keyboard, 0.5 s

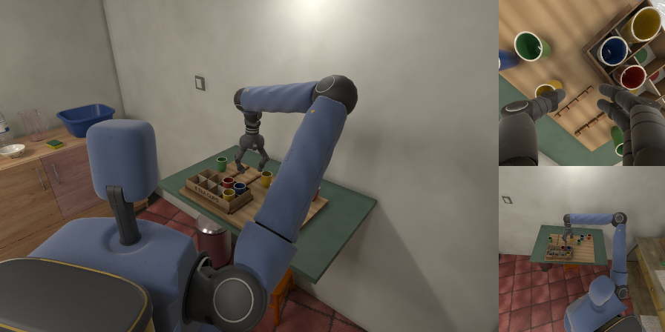R 22 666 1153, 0 100 -1, -100 0 -9, 57, tips 0 -41 177, 15 39 178, -15 39 178. Camera 803, 1 49 87, 100 -2 0

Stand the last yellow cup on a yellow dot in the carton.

> d70 f9 w27
